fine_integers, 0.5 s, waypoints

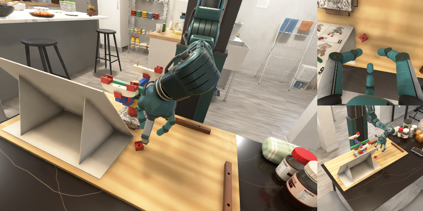R 368 -56 129, -6 -12 -99, 43 89 -13, 44, tips 0 -31 152, 26 15 152, -26 15 153. Base. Camera 698 51 444, -81 -23 -54, -34 93 12
36784,-5567,12878,-6874,-30282,2016,4385,0,-3057,15209,2603,1503,15221,-2603,1503,15250,0,0,0

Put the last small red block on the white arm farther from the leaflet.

33928,-9845,6272,-13455,-27073,3101,4408,0,-3064,15207,2649,1556,15215,-2644,1496,15259,10,0,2
